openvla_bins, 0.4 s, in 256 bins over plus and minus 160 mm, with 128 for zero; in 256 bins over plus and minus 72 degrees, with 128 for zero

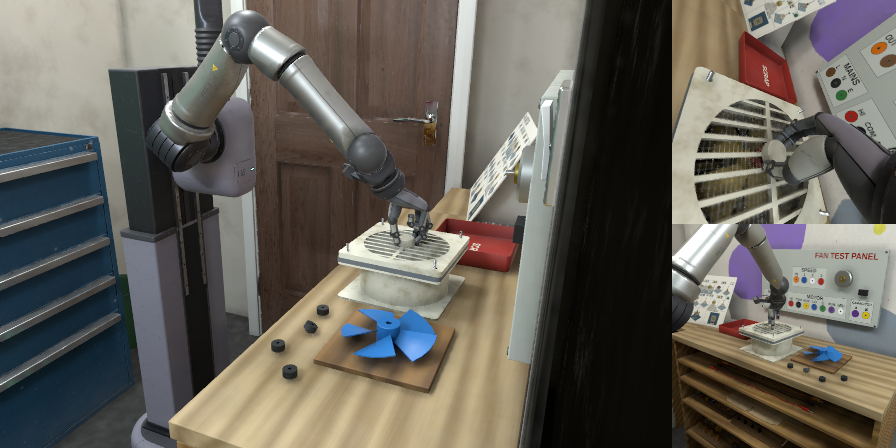R 138 28 1011, -1 94 33, 93 -11 34, 25, tips 14 20 105, 20 58 105, 5 57 104, -8 35 48. Base. Camera 463, 0 -94 -33

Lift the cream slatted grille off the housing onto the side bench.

156 131 120 128 128 128 34 128 128 128 128 128 128 128 128 128 128 128 128 128 128 128
